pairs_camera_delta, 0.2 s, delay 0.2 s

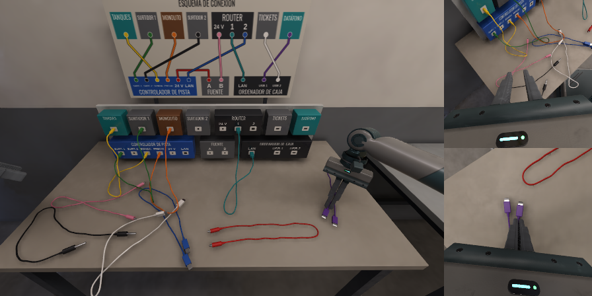R 394 205 677, -17 90 41, -77 -38 51, 3. L -551 67 493, 32 39 86, 82 33 -46, 30. Base. Head 0 36. Camera 590, 0 -81 -59

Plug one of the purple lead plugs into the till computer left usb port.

R: position x=-21 y=+7 z=-3 rotation rx=+0.1 ry=+0.0 rz=-0.2 grip=-3 | L: position x=+0 y=+0 z=+0 rotation rx=+0.1 ry=-0.1 rz=-0.1 | base forward=+0 left=+0 turn_left=+0.0
